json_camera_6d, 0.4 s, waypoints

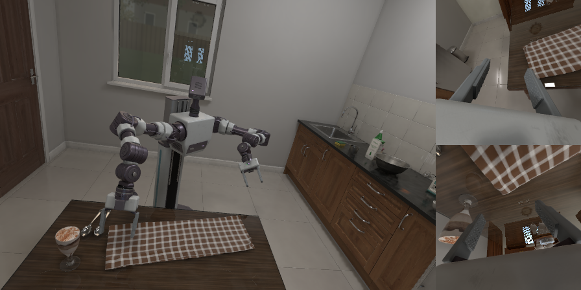R -379 327 884, -16 99 -4, 98 17 11, 104. L 199 208 1279, 18 79 -59, -94 31 13, 70. Camera 832, 18 -91 -38
{"right": {"position": [-0.379, 0.327, 0.884], "rotation": [-0.116, 0.024, 0.993, 0.979, 0.169, 0.111], "gripper": 0.104}, "left": {"position": [0.199, 0.208, 1.279], "rotation": [-0.289, -0.535, -0.794, -0.941, 0.312, 0.132], "gripper": 0.070}}

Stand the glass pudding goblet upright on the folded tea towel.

{"right": {"position": [-0.428, 0.280, 0.869], "rotation": [0.097, 0.140, 0.985, 0.953, 0.273, -0.132], "gripper": 0.104}, "left": {"position": [0.199, 0.208, 1.279], "rotation": [-0.288, -0.534, -0.795, -0.941, 0.313, 0.131], "gripper": 0.070}}
